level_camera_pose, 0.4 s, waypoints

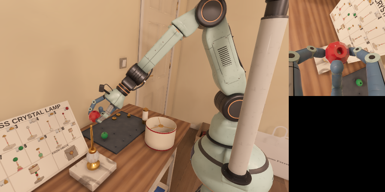R -178 335 582, -62 72 -29, -29 14 95, 41, tips 0 -33 136, 26 18 148, 18 -10 95. Base. Camera 612, 2 35 93, 100 -7 0
R456584396438572471471514595041t500500500i500500500m500500500 B500500500

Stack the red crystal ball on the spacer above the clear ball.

R452587393435571473471509595027t500502499i496495499
